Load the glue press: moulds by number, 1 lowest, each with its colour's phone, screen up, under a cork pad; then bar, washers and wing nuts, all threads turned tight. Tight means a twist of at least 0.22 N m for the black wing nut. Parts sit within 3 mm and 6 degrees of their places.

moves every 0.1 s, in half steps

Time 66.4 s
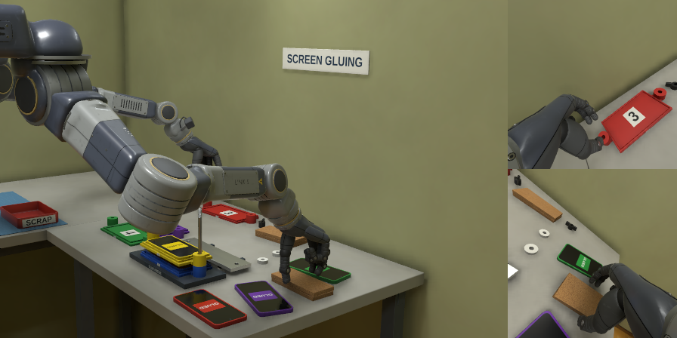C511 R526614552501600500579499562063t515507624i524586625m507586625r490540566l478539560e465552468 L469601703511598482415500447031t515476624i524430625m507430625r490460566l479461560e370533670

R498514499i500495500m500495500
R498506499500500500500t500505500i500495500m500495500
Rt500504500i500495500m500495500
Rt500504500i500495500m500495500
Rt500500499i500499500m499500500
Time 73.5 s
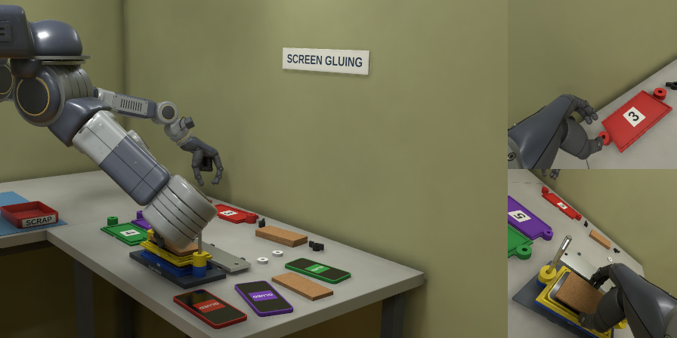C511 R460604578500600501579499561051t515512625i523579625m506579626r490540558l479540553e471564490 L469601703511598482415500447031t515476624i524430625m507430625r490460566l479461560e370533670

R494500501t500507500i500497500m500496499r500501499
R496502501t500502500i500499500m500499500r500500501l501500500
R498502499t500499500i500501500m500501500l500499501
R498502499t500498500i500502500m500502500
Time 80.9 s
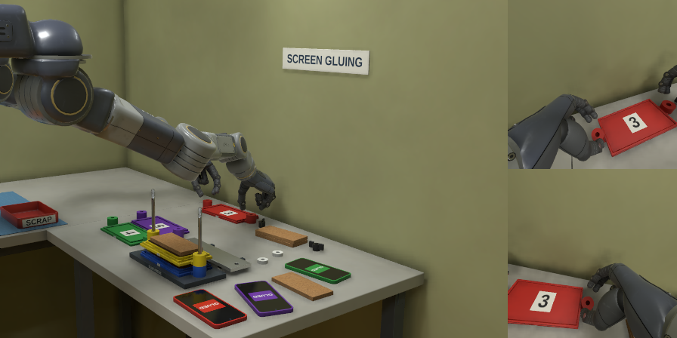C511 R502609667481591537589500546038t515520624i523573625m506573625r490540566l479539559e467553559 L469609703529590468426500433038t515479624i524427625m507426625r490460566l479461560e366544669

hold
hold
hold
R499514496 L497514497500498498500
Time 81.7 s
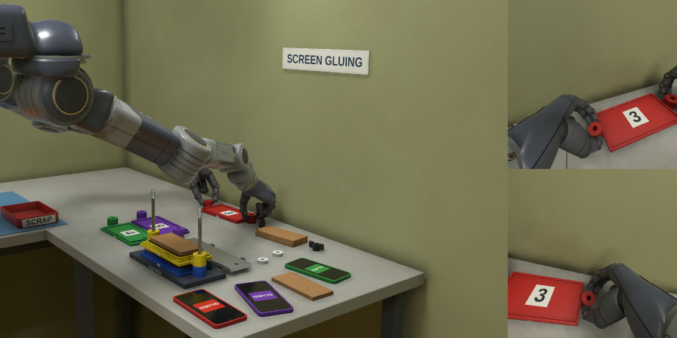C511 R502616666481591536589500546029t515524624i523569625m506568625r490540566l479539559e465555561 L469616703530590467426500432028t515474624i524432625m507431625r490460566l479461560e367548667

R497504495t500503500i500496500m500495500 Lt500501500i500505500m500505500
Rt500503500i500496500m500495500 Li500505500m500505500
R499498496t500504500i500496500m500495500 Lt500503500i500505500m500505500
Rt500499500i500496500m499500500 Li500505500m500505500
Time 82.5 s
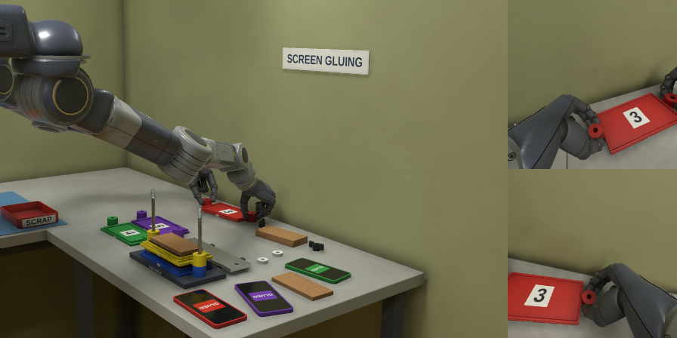C511 R502614667481591536589500546021t515528624i524564625m506563625r490540564l479539557e465555561 L469614703530590468426500432023t515477625i524440626m506439625r490460566l479461560e367548667

R499470496i499494499m500493498r500500497l501501497 L497472497t502481495i498505497m500507496r500500497l501500497e498476509
R499478496t501512497r500500497l501500497 L498476499t501485497i499506498m500506497e501488504
Ri499493498 Lt501485497i499508498m499508497r500500497l501499497
R499496496t501514496i499493498m499492497r500500497l500500498 Lt501484496i499509497r500500497
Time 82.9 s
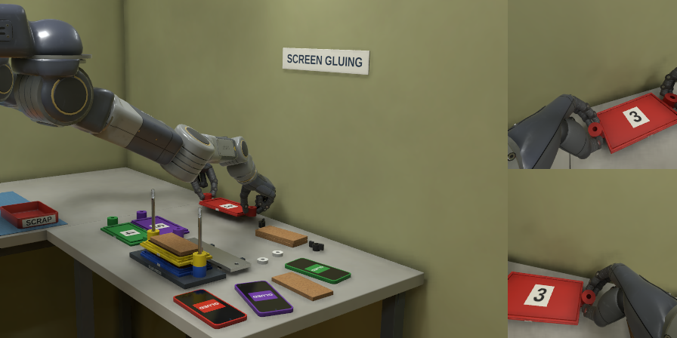C511 R502611667481591536589500546021t516527624i524564626m507562626r491540561l480539554e466554560 L469611703530590468426500432021t515474624i524440626m506439625r490460562l479460556e366544668

Rt501516495i499492497l500500498 Lt501483496m500509497l501500498
Rt501517495m499491496r499500497 L499496496m500509496r500500497l500500498
Rl500501498 L499496496l500500498
R498496492r500501498 L499494494
R494488477m500492497 L497488478t502482495r500499498l500499498
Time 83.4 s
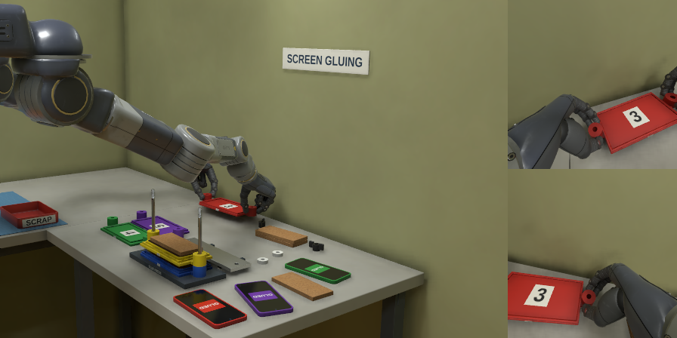C511 R502611666481591536589500546020t516528624i524564625m506562625r490540558l479540552e467554559 L469611703530590468426500432020t515475625i524440625m506439625r490460559l479460553e366544668

R489478455500502500500 L492478459
R484468432m500493497r499501499l500501499e537520425 L486466435500502500500
R479462414e536524411 L482458416r500499498l500499499
R477458405500502500500e527526409 L480456408500502500500
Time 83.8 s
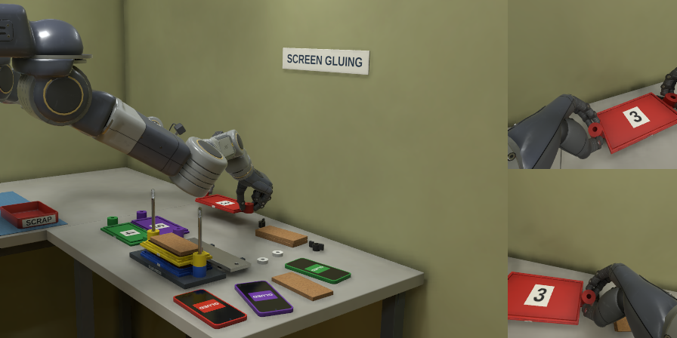C511 R499605654482591537589499545020t516528624i524564625m506562625r490541557l478541551e474559543 L466605690530590468426500433020t515475624i524440625m506439625r490459557l478459552e358536672

R477456403r500502499l500501500e518524411 L479456406
R477456405e511520417 L479456406498502500500r500498499
R477458405499500502500e506516420 L479458406499502502500
R479458404499502502500e500514424 L481456406499502502500
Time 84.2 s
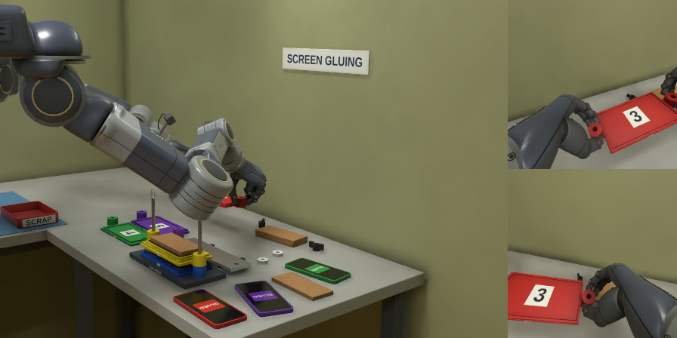C511 R495595633483591537590499544020t516528624i524564625m506562625r490543556l478542551e477564524 L462596671529590467425500434020t515475624i524440625m506439625r490457556l478458551e354521674

R479456404e496512425 L483454405498502500500
R479454404498502500500e493510428 L482454408
R479454404e491506430 L482454408498502500500
R479456404499500502500e487504431 L482456408500504500500
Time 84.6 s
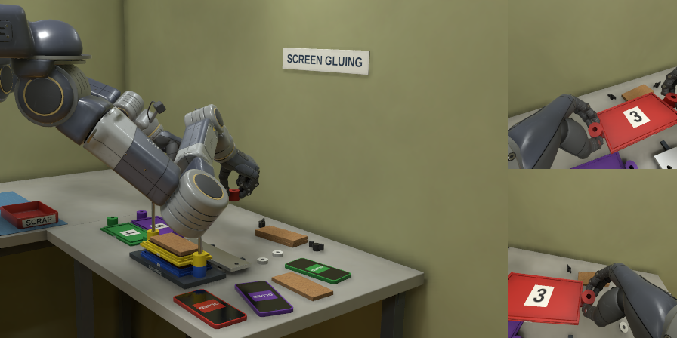C511 R490586613484591537591499542020t516528624i524564625m506562625r490543556l478542551e475566508 L458586651528590466424500435020t515475624i524440625m506439625r490457556l478458551e352517673

R479458404499500502500e484502432 L482456408500504500500
R477458405498502500500e480500433 L482456408
R475458405e476500434 L480458408498502500500
R473460404499500502500e471500433 L478462407
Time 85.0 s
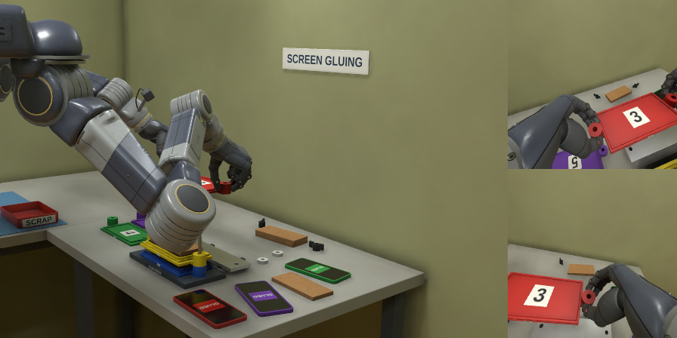C511 R486577592484592537591500540020t516528624i524564625m506562625r490543556l478542551e470567492 L454576631528590466423500436020t515475624i524440625m506439625r490457556l478458551e355514673

R473462404499500502500e465500432 L475464405498504500500
R473464404e457500434 L475466405
R471468404498502500500e449502434 L474468408
R470478410e442504440 L475476413500502500500
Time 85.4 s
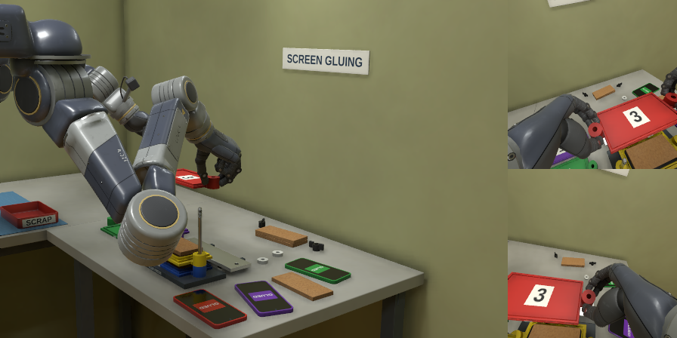C511 R480569571484592537592500539020t516528624i524564625m506562625r490543556l478542551e460568477 L449569610527590465422499438020t515475624i524440625m506439625r490457556l478458551e365512672

R473486420e438508447 L475486424500504500500
R480500441499500502500e438516464 L482502443
R485514463t499517495i498491497m500494498e443520479 L488516466
R492524483e453520491 L494524485
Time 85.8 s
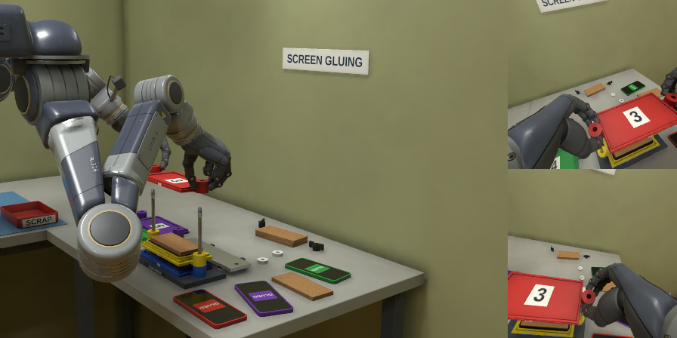C511 R476569558484592537592501538020t516528624i524564625m506562625r490543556l478542551e446571469 L446569597527590465421499439020t515475624i524440625m506439625r490457556l478458551e376513669

R497524497e467518500 L497524497
R498516500e484510502 L498516500
hold
hold
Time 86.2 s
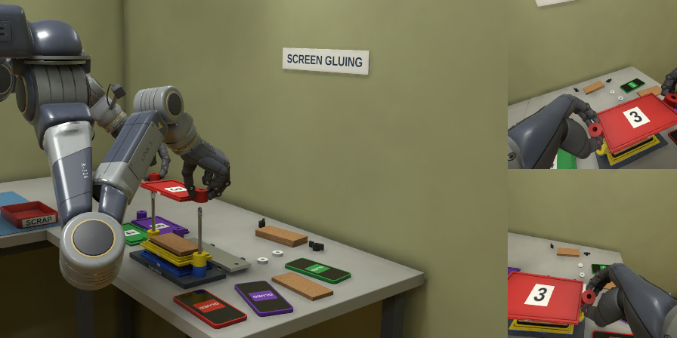C511 R476573557484592536592501538020t515528624i523564625m506562625r490543556l478542551e441574469 L446573597526590464421499439020t515475624i524440625m506439625r490457556l478458551e378515669

hold
hold
L496500501
R497500503 L495500503
hold
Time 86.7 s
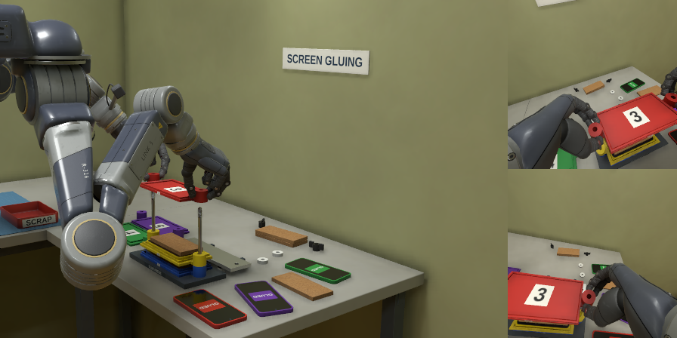C511 R475573558484592536592501538020t515528624i523564625m506562625r490543556l478542551e442574469 L445573597526590464421499439020t515475624i524440625m506439625r490457556l478458551e377515669

R496498501
hold
hold
R496512499 L496512501
R494526499502500500500 L496526501500502500500
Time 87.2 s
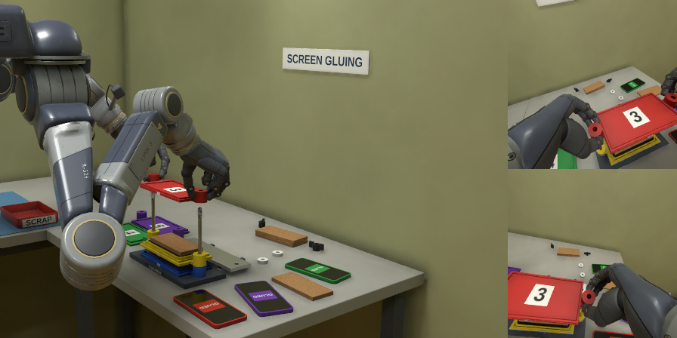C511 R475574558484592536592501538020t515528624i523564625m506562625r490543556l478542551e440575469 L445574597526590464421499439020t515475624i524440625m506439625r490457556l478458551e377516669

R496536499 L496536499
R496538501 L496538499500500500500
R498538500 L498538499
R500534500e486476468 L498536500
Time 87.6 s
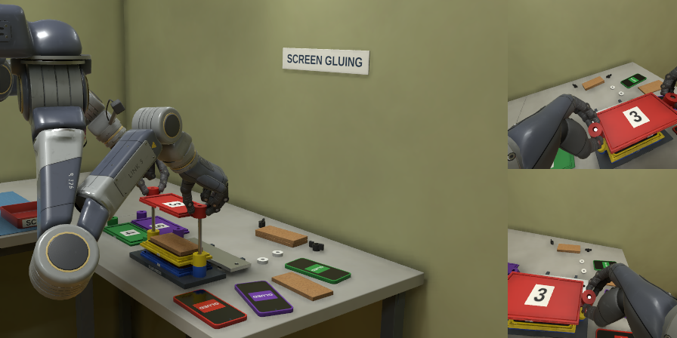C511 R475582558484592537592501538020t515528624i523564625m506562625r490543556l478542551e429579470 L445582597526590464421499439020t515475624i524440625m506439625r490457556l478458551e377523669

R498534500e526418422 L498534500
R498536499e531412425 L498534500
R498540499e514442455 L498540500e503522497
R498550500e508456471 L498552500e503530495
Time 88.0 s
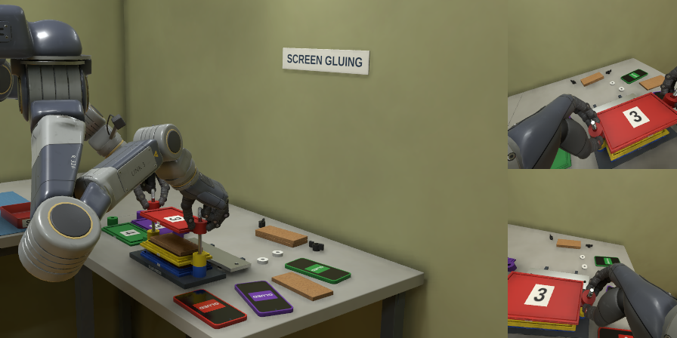C511 R475591558484592537592501538020t515528624i523564625m506562625r490543556l478542551e433564457 L445591597526590464420499439020t515475624i524440625m506439625r490457556l478458551e378528668

R496554499500502500500t500510498i499494499m500496499e509464477 L496556501t501489498i499504499m500505498e501536494
R496544499t500502500i500499500m500499500e507478488 L498544500t500498500i500501500m500501500
R498528499t500499500i500501500m500501500e505488495 L498528500t500501500i500499500m500499500
R498512500t500498500i500503500m500503500e509488496 L498512500t500502500i500498500m500497500
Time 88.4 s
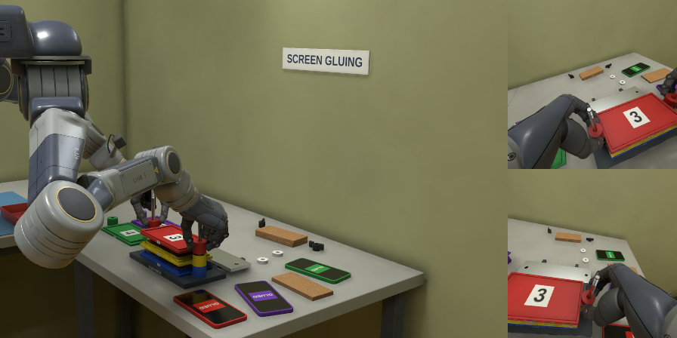C511 R475600558484592537593501537022t515526625i524565625m506562625r490543556l478542551e435559453 L445600597526590464420499439023t515476625i525439626m506438626r490457556l478458551e378535668

Rt500497500i500504500m500504500e512488497 Lt500503500i500496500m500496500
L498500499t500504500i500492500m500492500r500501501l500501501
R498500499i500501500 Lt500503500r500501502l500501504
Rm500504500r500500503l500499501 Lt500499500i499495500m500496500r500502506l500501503
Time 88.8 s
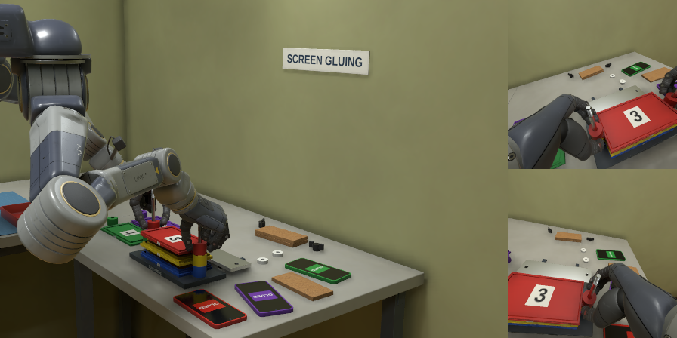C511 R475601558484591537593501537028t515524625i524569625m506566625r490543556l478542551e436557453 L445601597526590464421499439033t515480625i525432626m506431625r490458557l478459552e378535667

Ri500501500r500497506l501498505 Lt500497500r500501504l501501505
Ri500501500m501503500r500499504l500498504 Lt500496500r500501507l501501504
R500492498r500498505l501498506 L495492503r500501505l501501504
R502480491r500499505e520468489 L490476509
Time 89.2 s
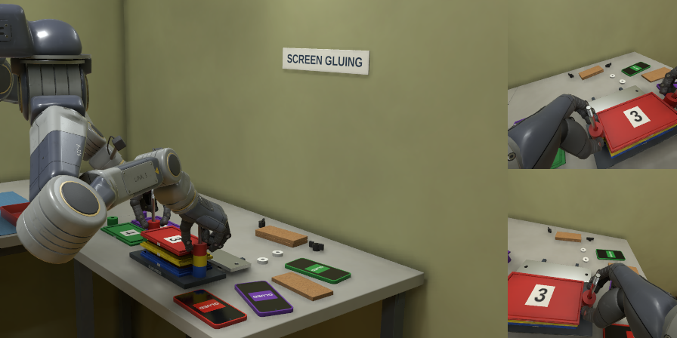C511 R475600558484591537593501537031t515524625i524570625m506570625r490541561l478540555e436557453 L445600598526590464420499439032t515477625i524431626m507430625r490459564l479461558e377535668

R502468489500498498500t500494500i500506500m500506500l501499504e535442483 L488464517502500501500t500505500i500494500m500494500
R502460489497496497500t500486500i500515500m500515500e544428485 L490460525505500505500t500514500i500485500m500486500l500500501
R501456498493494496500t500478500i500522500m500522500r500500501e552436496 L498466535510500506500t500516500i500484500m500485500
R499448513488492495500t500482500i500518500m500518500e565454513 L514476548512498507500r500500501
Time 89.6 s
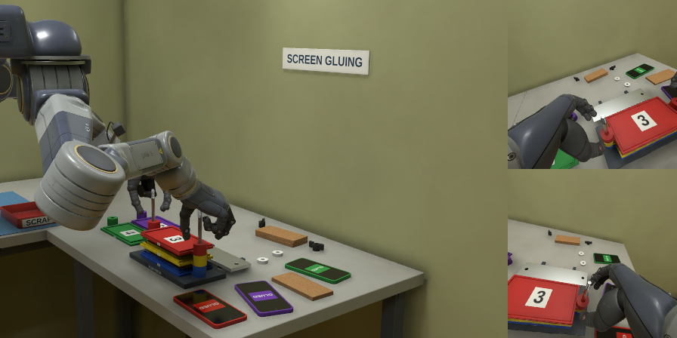C511 R476592556485593534592500540057t515511625i524583626m507583626r490540566l479539559e445543450 L443593603523592468421499439054t515487625i524418626m507418626r490460565l479461559e374525670

R492444527487492491500e577468531 L534486554513498509500
R486446536486490491500e590474548 L556496546515500511500
R480454544486490491500e596482567 L577502529515500511500
R474462547487490491500e595480578 L593506510515498511500
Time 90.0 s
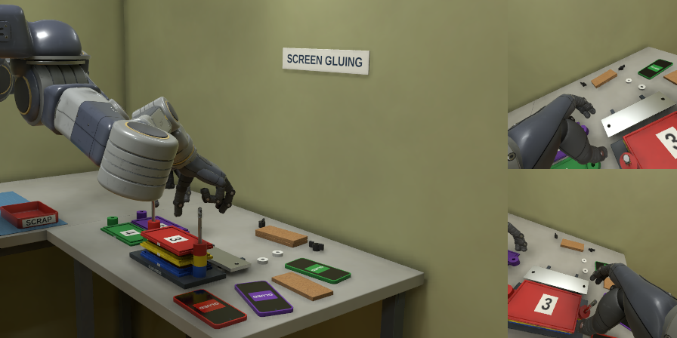C511 R473581563489597523589499546078t515500625i524593626m506594626r490540566l479539559e464537460 L455592613516596478421499439064t515493625i524414626m507414626r490460566l479461560e381516667

R470470544487490491500e587480588 L600510498514498509500
R463476542487490491500e579484596 L600512490514498509500
R456478541487492491500e575478605 L597516485514498509500
R450478539486492493500 L597522483514500507500
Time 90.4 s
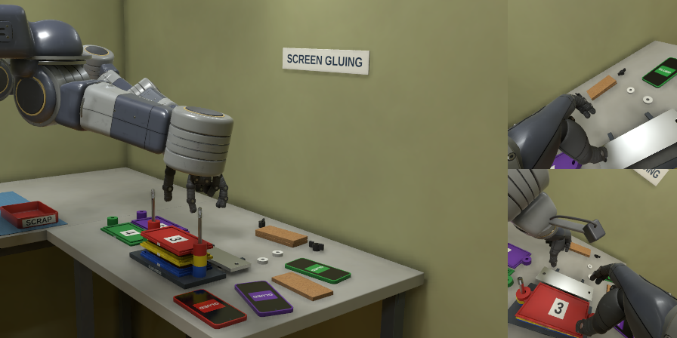C511 R466576572495599513585498552078t515500625i524593626m506594626r490540566l479539559e481533481 L477595612509599489422500438064t515493625i524414626m507414626r490460566l479461560e401517655

R444476534486490491500 L592530482514500507500
R441472527486490491500 L581538476514498509500
R446470517488490493500e523466605 L563540472512498507500e558532418
R496498499500500500500 L496498499500500500500e498504500
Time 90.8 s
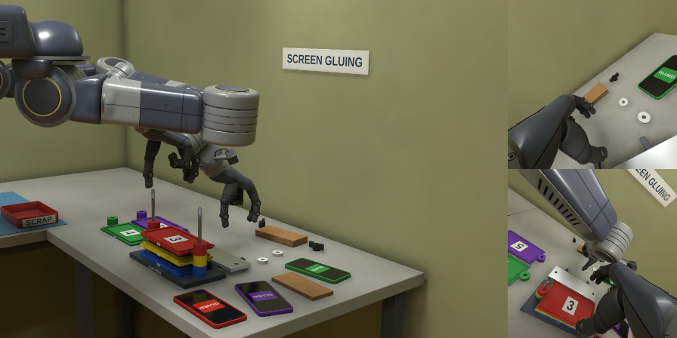C511 R455570577500600503581498558078t515500625i524593626m506594626r490540566l479539559e490526506 L495603607501600498422500437064t515493625i524414626m507414626r490460566l479461560e415523638

Le477488534
hold
hold
hold
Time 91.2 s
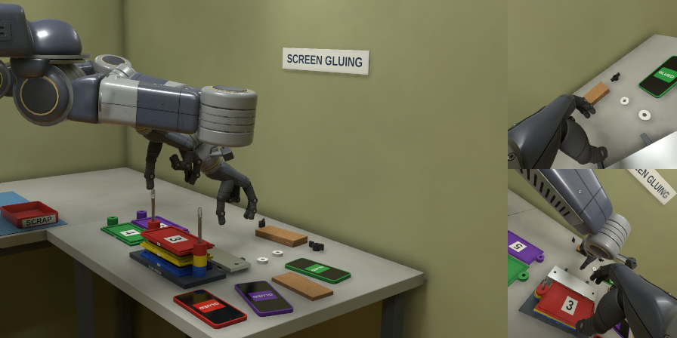C511 R457572576499600505582498557078t515500625i524593626m506594626r490540566l479539559e489527501 L492600609503600496422500437064t515493625i524414626m507414626r490460566l479461560e413522642

R502502501 L499496504
R509504496 L497480503
R517508492 L494462501
R523512486 L492456508500502498500
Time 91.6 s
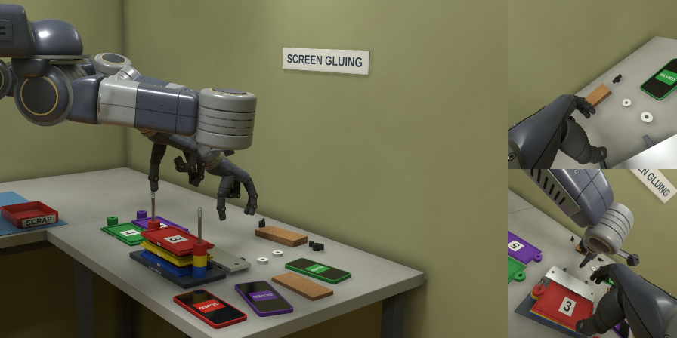C511 R460573576499600505582498557078t515500625i524593626m506594626r490540566l479539559e488528497 L492597609503600496422500437064t515493625i524414626m507414626r490460566l479461560e412520643

R526514481500498498500 L490462519498502499500
R527516477 L483472539498504499500
R526516473 L471482558497504497500e456482548
R528518471498500499500 L459492578495504497500e442486557
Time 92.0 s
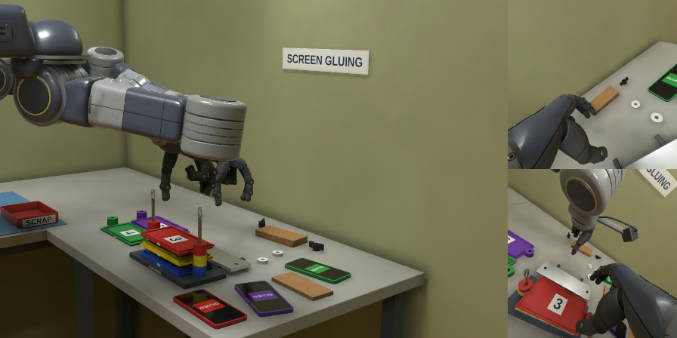C511 R467577571499600505582498558078t515500625i524593626m506594626r490540566l479539559e483530484 L488590617505600495421501439064t515493625i524414626m507414626r490460566l479461560e405516651

R527520469 L451500588496506499500e429496562
R525522469 L445504589495506497500e420496560
R523524468 L441506586495506497500e418496553
R525524467500498498500 L436506583497504497500e411496548
